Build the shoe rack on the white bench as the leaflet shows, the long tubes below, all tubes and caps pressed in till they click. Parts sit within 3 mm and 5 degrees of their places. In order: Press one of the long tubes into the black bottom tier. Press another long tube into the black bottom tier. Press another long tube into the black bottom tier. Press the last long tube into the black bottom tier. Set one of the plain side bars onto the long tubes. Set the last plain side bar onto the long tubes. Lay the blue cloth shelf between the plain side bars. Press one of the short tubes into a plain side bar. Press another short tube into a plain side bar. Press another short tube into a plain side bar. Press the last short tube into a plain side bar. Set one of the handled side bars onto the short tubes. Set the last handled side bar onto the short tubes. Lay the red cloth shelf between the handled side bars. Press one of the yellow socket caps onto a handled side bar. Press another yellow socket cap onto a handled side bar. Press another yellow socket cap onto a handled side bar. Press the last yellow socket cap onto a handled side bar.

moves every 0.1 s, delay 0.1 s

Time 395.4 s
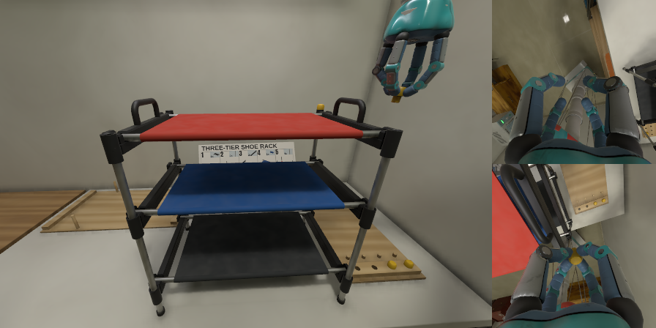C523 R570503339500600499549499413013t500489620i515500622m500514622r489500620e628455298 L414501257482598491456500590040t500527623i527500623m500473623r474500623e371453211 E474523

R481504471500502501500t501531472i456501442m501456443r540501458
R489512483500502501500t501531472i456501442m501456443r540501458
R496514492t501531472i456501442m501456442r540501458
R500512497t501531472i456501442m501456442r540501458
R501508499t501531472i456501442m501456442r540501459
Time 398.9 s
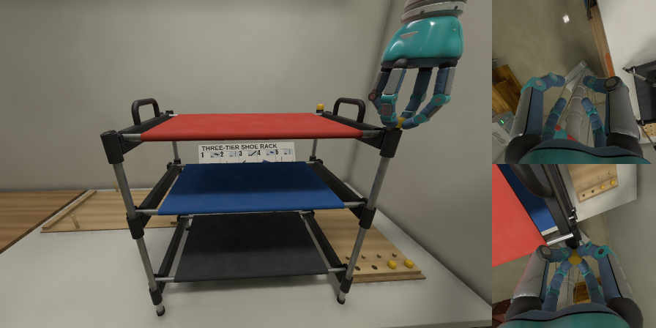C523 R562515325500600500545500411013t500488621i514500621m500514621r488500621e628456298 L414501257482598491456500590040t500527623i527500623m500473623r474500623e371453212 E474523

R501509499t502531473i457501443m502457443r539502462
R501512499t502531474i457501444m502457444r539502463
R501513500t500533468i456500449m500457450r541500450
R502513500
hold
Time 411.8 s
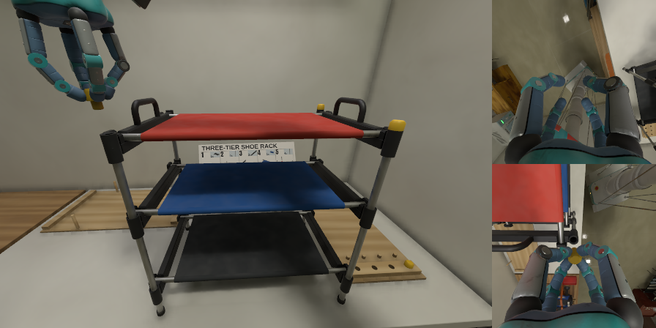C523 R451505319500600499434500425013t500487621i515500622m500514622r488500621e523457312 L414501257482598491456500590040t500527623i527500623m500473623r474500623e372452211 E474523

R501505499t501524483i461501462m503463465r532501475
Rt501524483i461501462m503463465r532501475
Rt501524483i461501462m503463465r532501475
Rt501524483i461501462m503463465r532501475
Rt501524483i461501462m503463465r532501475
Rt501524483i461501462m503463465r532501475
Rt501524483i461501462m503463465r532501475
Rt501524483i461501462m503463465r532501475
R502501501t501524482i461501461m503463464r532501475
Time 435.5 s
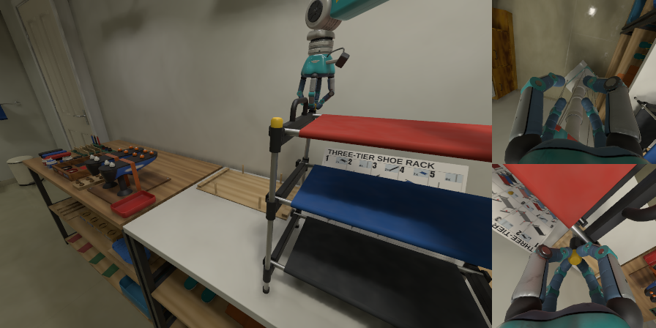C523 R551516390500600500413500549013t500488621i514500621m500514620r488500620e581455326 L413501257482598491456500590040t500527623i527500623m500473623r474500623e371453211 E474523

R500510498t501529476i458501444m502459444r538502464
R500513498t501529476i458501445m502458445r538502465
R501515499t500532469i458500452m500458453r541500452
hold
R500514498
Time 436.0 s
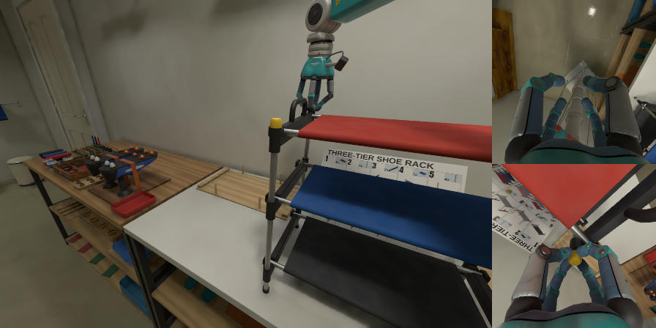C523 R551516391500600501413499550013t500488620i514500620m500514620r488500620e581456326 L413501257482598491456500590040t500527623i527500623m500473623r474500623e371453212 E474523

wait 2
R500510498t500522484i468500475m500468475r531500475
R500505498t500504498i493500497m500493497r507500497
R500502498t500499500i500500501m500500501r499500500
R500500498t500498500i501500500m500501500r499500500
Rt500497500i502500500m500502500r498500500
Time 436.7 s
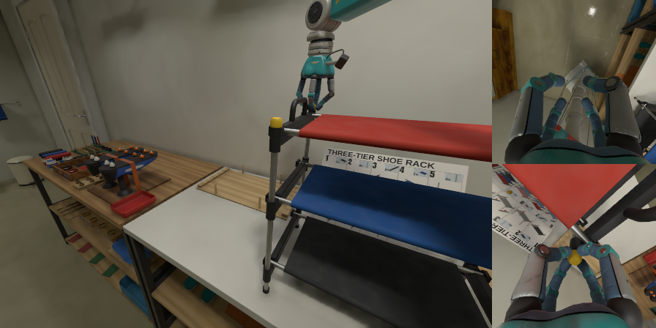C523 R551516391500600500413500549017t500486621i516500621m500516621r486500621e581455326 L413501257482598491456500590040t500527623i527500623m500473623r474500623e371453211 E474523

Rt500494500i506500500m500506500r493500500
Rt500488501i512500501m500512501r487500501
Rt500489502m500511502r486500502
Rt500495502i505500502m500505502r494500502
Rt500494501i506500501m500506501r494500501
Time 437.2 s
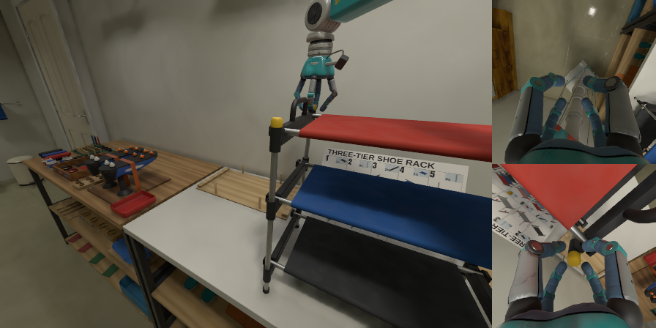C523 R551516390500600500413501549041t500473623i527500622m500527623r472500623e581455326 L413501257482598491456500590040t500527623i527500623m500473623r474500623e371453211 E474523

hold
Rt500496500i504500500
Rt500498500r498500500
hold
hold
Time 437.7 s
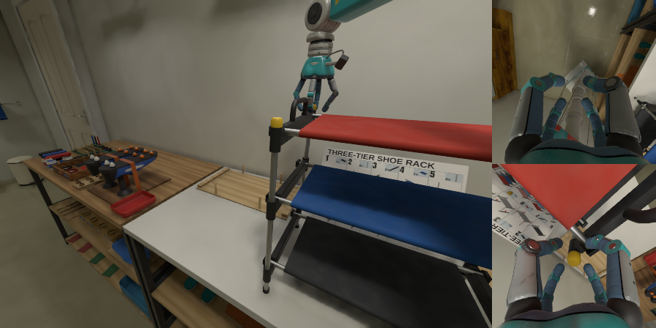C523 R551516390500600500413501549050t500469623i531500623m500531623r469500623e581455326 L413501257482598491456500590040t500527623i527500623m500473623r474500623e371453211 E474523

hold
R500492499t500493500i507500500m500507500r493500500
R500485499t500490500i510500500m500510500r490500500
R499475499i509500500
R498468497
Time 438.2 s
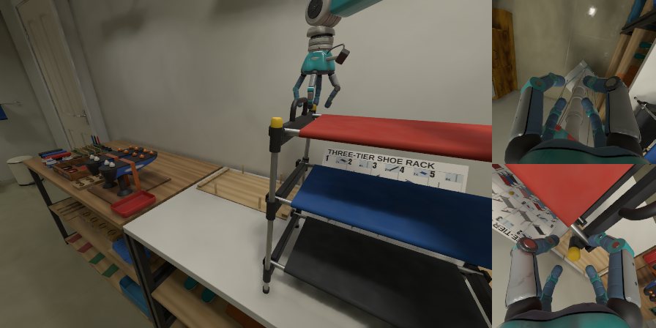C523 R551511390500600500413500549066t500460623i539500623m500539623r461500623e581453325 L413501257482598491456500590040t500527623i527500623m500473623r474500623e371453211 E474523

R491465493
R485464487
R484463480
R488462476
R492465476
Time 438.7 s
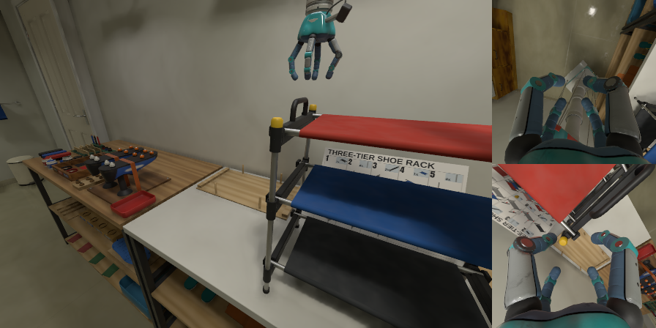C523 R545494384500600500413501549069t500459623i541500623m500541623r459500623e580445323 L413501257482598491456500590040t500527623i527500623m500473623r474500623e372453211 E474523

R494471479
R496478485
R498485490
R499492495e500493496
R500496498
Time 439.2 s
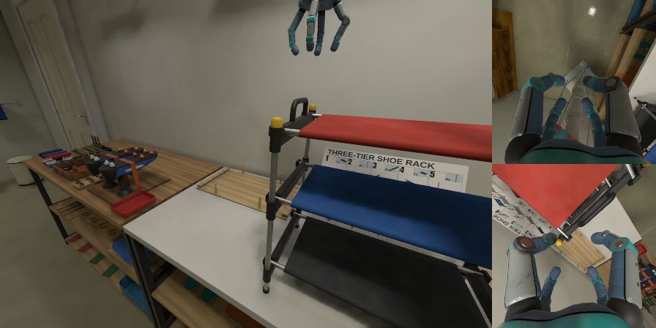C523 R542482376500600500413501549069t500459623i541500623m500541623r459500623e584438318 L413501257482598491456500590040t500527623i527500623m500473623r474500623e371453211 E474523

hold
hold
R501499499
hold
hold
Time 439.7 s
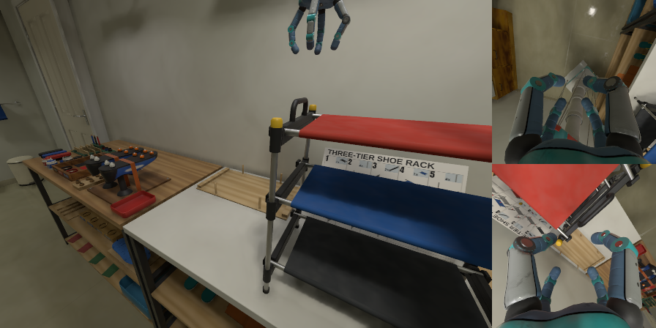C523 R542481375500600499413501549069t500459623i541500623m500541623r459500623e583436318 L413501257482598491456500590040t500527623i527500623m500473623r474500623e371453211 E474523

hold
hold
hold
hold
hold
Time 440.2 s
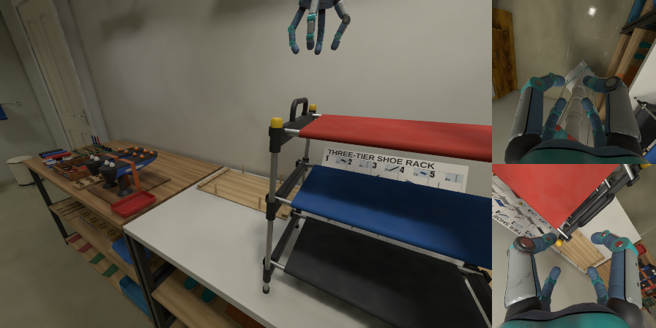C523 R542481375500600499413501549069t500459623i541500623m500541623r459500623e583436318 L413501257482598491456500590040t500527623i527500623m500473623r474500623e371453211 E474523

hold
hold
hold
hold
hold
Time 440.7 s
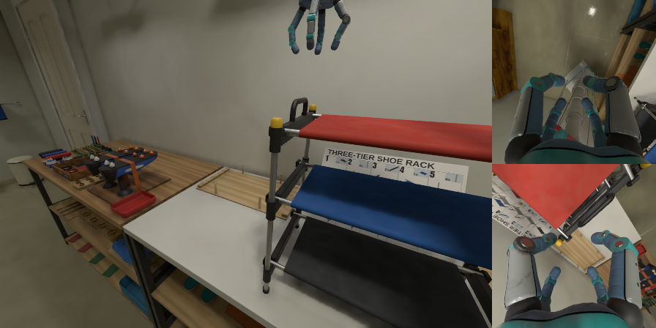C523 R542481375500600499413501549069t500459623i541500623m500541623r459500623e583436318 L413501257482598491456500590040t500527623i527500623m500473623r474500623e371453211 E474523

hold
hold
hold
hold
hold
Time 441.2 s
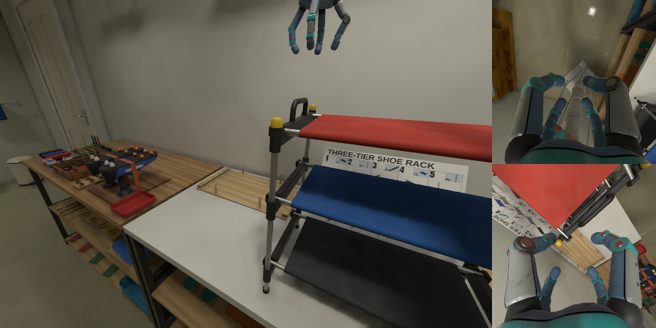C523 R542481375500600499413501549069t500459623i541500623m500541623r459500623e583436318 L413501257482598491456500590040t500527623i527500623m500473623r474500623e371453211 E474523

done
